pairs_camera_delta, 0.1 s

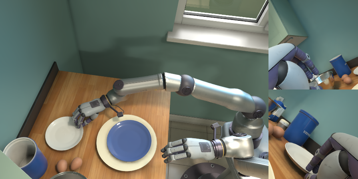R -254 164 1064, -57 70 43, -67 -10 -73, 6, tips 17 34 136, 23 54 137, 5 59 137, -12 56 134. L 122 226 818, -77 41 49, 62 34 71, 25, tips 17 -31 137, 24 -72 138, 6 -72 138, -14 -73 133. Camera 982, 3 -60 -80

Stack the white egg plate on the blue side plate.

R: position x=-2 y=-1 z=-2 rotation rx=+0.0 ry=-0.1 rz=+0.0 grip=-6 thumb thumb_x=+3 thumb_y=+25 thumb_z=-9 index index_x=-1 index_y=-15 index_z=-7 middle middle_x=+0 middle_y=-7 middle_z=-4 ring ring_x=+0 ring_y=-5 ring_z=-2 | L: position x=+0 y=+0 z=+0 thumb thumb_x=+0 thumb_y=+0 thumb_z=+0 index index_x=+0 index_y=+0 index_z=+0 middle middle_x=+0 middle_y=+0 middle_z=+0 ring ring_x=+0 ring_y=+0 ring_z=+0
